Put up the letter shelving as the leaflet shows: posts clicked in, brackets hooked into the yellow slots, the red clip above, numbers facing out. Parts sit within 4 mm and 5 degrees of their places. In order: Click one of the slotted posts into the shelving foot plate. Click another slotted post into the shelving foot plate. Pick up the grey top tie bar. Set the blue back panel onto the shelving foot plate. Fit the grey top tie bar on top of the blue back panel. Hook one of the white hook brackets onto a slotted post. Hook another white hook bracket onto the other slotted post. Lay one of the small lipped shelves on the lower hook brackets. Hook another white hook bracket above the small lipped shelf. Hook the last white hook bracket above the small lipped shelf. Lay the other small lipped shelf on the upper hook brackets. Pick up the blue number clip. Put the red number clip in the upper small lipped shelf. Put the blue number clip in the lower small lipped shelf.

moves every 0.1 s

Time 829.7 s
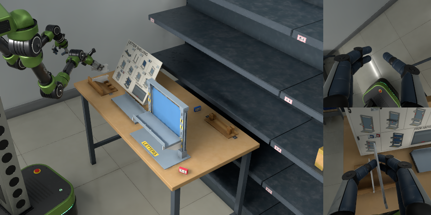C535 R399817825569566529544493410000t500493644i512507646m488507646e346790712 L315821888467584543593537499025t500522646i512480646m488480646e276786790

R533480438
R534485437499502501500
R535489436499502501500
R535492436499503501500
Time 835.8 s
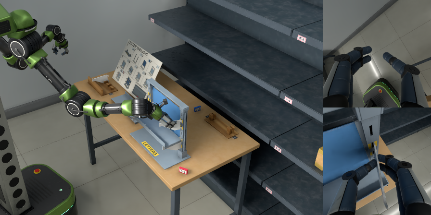C535 R512794640574567508518492402000t500493644i512507646m488507646e396773651 L315821887467584543593537499025t500522646i512480646m488480646e277786790

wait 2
R499498500
hold
R498498501
R497499502
R497499503
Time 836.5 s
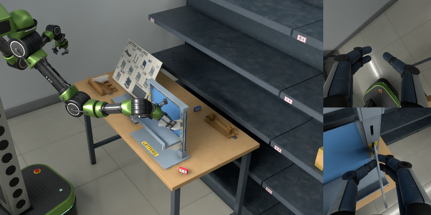C535 R512794640574567508518492402000t500493644i512507646m488507646e396773651 L315821887467584543593537499025t500522646i512480646m488480646e277785790

R497499504
R497498502501497499500
R498498500501493499500
R501498495500487499500
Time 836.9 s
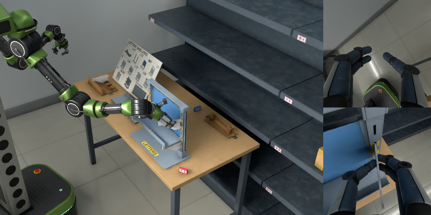C535 R512794641574567511521493403000t500493645i512507646m488507646e396773651 L315821887467584543593537499025t500522646i512480646m488480646e277785790

R504499492499482499500
R506499491498479499500
R507498491498480498500
R504498493498486499500
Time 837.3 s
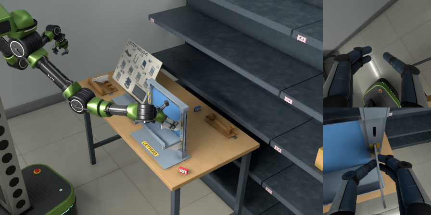C535 R514794639571566525542490410000t500493645i512507646m488507646e403764645 L315821887467584543593537499025t500522646i512480646m488480646e276786790

hold
hold
hold
hold
R499499500
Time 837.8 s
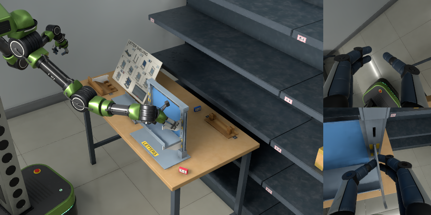C535 R514794638570566528545490411000t500493645i512507646m488507646e405760644 L315821888467584543593537499025t500522646i512480646m488480646e276785790

R500501500
R500501500499500501500
R500501501
R502500502
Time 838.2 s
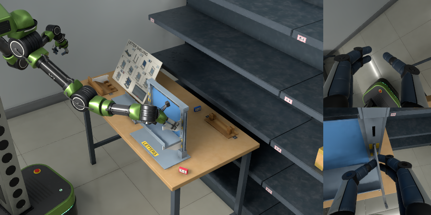C535 R514795638569567528545489411000t500493645i512507646m488507646e405760644 L315821887467584543593537499025t500522646i512480646m488480646e276785790

R503500503t500524487i500476487m500476487
R502501502
R501502502
R500505501500500499500
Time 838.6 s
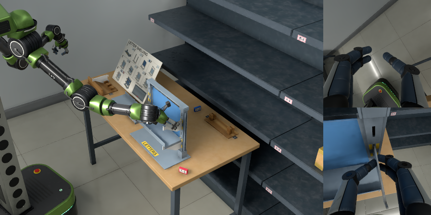C535 R515795638569567527545489412000t500493645i512507646m488507646e406759644 L315821887467584543593537499025t500522646i512480646m488480646e277785790

R498506500501500499500
R496504498
R495500497
R495498497
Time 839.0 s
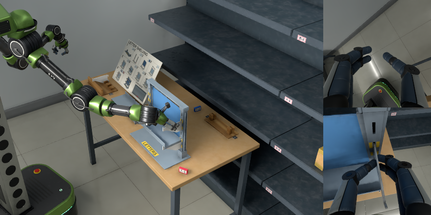C535 R515797638569566528546490412000t500493645i512507646m488507646e406760644 L315821888467584543593537499025t500522646i512480646m488480646e277785790

hold
hold
hold
R498498500500500499500t500519490i500482490m500482490
R499498500t500507497i500494497m500494497
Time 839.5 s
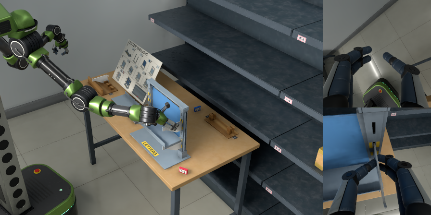C535 R515796638570566528545490412000t500492645i512507646m488507646e405760644 L315821888467584543593537499025t500522646i512480646m488480646e276786790

R495495498t500499500i500501500m500501500
R490491494t500498500i500502500m500502500
R485485491t500497500i500503500m500503500
R482481489t500497500i500504500m500504500
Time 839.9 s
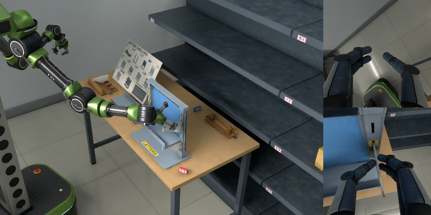C535 R512794636570566528545489411003t500489645i512510646m488510647e404761643 L316821887467584543593537499025t500522646i512480646m488480646e276786790

R482479488t500488500i500511500m500511500
R484480489t500490500
R488486493
R493492496500500500500
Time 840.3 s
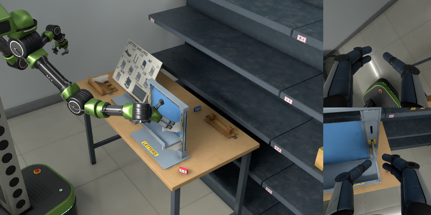C535 R507788633570566528545489411023t500479645i512519646m488519647e401764642 L315821887467584543593537499025t500522646i512480646m488480646e276785790

hold
hold
hold
R496495508t500502499i500498499m500498499
R492491517499499500500t500506498i500496499m500495499
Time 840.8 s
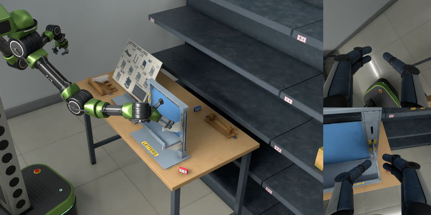C535 R507788633570566528545489411024t500479645i512520646m488520647e401764642 L315821887467584543593537499025t500522646i512480646m488480646e276785790

R486487530t500502500i500499500m500498500
R481486540498498501500t500504499i500497499m500496499
R474491551498498501500t500498501i500501501m500502501
R469497558498498502500
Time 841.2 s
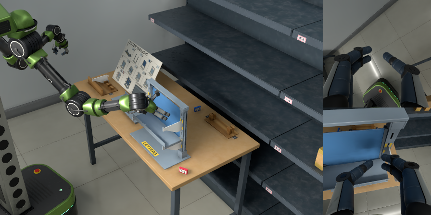C535 R501784647569567527547488412018t500482645i512518646m488517646e397771648 L315821887467584543593537499025t500522646i512480646m488480646e276785790

R465504562t500497501
R463508563m500501500
R462511563500499501500
R462512563
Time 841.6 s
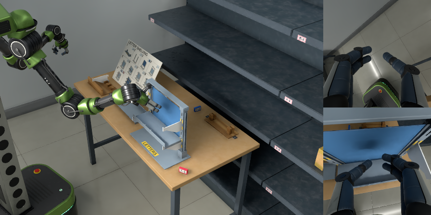C535 R490787667568569527548487413021t500480645i512519647m488519647e387781659 L315821888467584543593537499025t500522646i512480646m488480646e277786790

R463513562500500501500
R463515562
R462515562
R462516562500500500500
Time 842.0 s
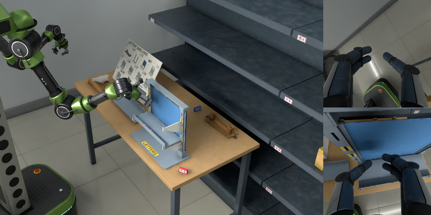C535 R479792688567569527547488413021t500480645i512519647m488519647e375789669 L315821888467584543593537499025t500522646i512480646m488480646e277786790

R461515562
R461515562500500501500
R461515561
R461516561500501501500
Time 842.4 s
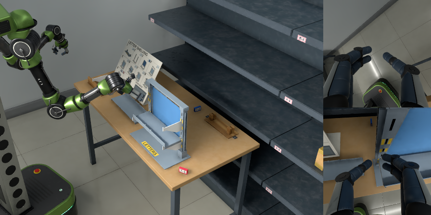C535 R468797706567570526547487413021t500480645i512519647m488519647e362794676 L315821888467584543593537499025t500522646i512480646m488480646e277786790

R461516561
R461516561
R460515560
R460515560
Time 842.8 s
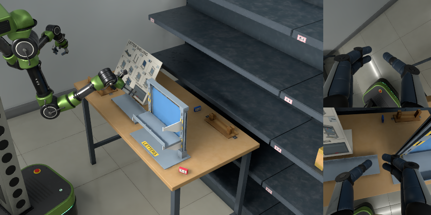C535 R455803728567570525546487412021t500480645i512519647m488519647e351797679 L315821888467584543593537499025t500522646i512480646m488480646e277786790

R460515559
R460515560
R459516559
R459516559
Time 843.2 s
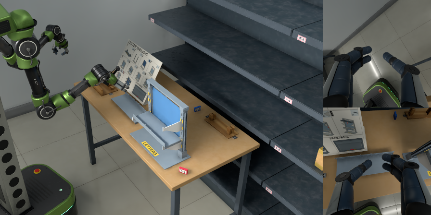C535 R442808748567570525546487412021t500480645i512519647m488519647e343797679 L315821888467584543593537499025t500522646i512480646m488480646e277786790

R458516559502499500500
R458516559
R458515559
R458515559
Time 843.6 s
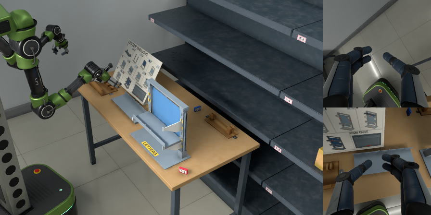C535 R429813767567570525546488412021t500480645i512519647m488519647e341798679 L315821888467584543593537499025t500522646i512480646m488480646e277786790

R458515559502500499500
R458516558
R457516557502499499500
R457516557
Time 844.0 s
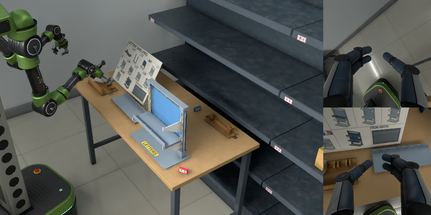C535 R416818786568569526546489412021t500480645i512519647m488519647e342797683 L315821888467584543593537499025t500522646i512480646m488480646e277786790

R457516558
R457516558502499500500
R457516557502499499500
R457516556
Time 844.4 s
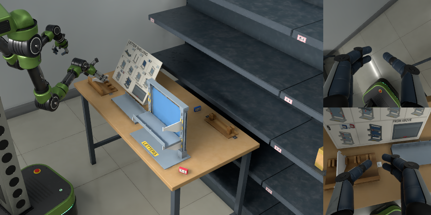C535 R403824805568568527546489412021t500480645i512519647m488519647e343796692 L315821888467584543593537499025t500522646i512480646m488480646e276786790

R458516554502499499500
R460516550
R465516544
R471515538502499500500
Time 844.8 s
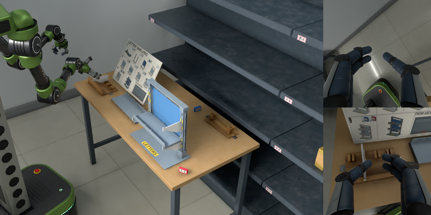C535 R392829820569567528546490412021t500480645i512519647m488519647e343793704 L315821888467584543593537499025t500522646i512480646m488480646e276786790

R483515529
R493514521
R499510512
hold
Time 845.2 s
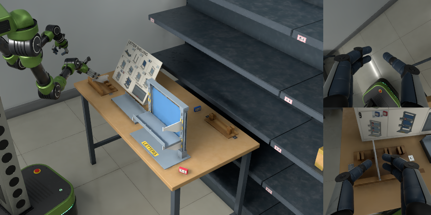C535 R388834829569567529547491412021t500480645i512519647m488519647e343791711 L315821888467584543593537499025t500522646i512480646m488480646e276786790

hold
hold
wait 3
R502500498
hold
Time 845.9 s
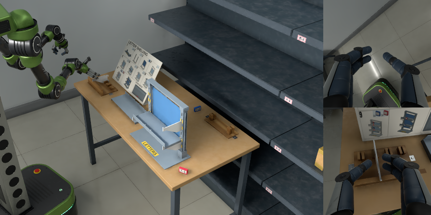C535 R388834829568567530547491412021t500480645i512519647m488519647e343791712 L315821888467584543593537499025t500522646i512480646m488480646e276786790

hold
hold
hold
R506505502
R513511506500501499500
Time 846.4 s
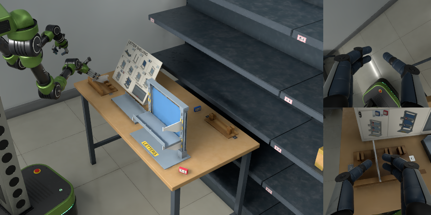C535 R389835829568567530547491412021t500480645i512519647m488519647e343791712 L315821888467584543593537499025t500522646i512480646m488480646e276786790

R517515510
R517516511
R514515509
R511511506
